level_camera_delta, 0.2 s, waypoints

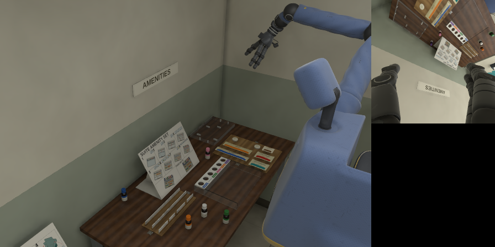R 378 695 1894, -57 82 0, 4 3 -100, 152, tips 0 -92 177, 15 90 178, -15 90 178. Base. Camera 1365, 0 52 86, 100 0 0

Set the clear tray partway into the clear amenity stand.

R512525516503496506500i500500500 B500500500
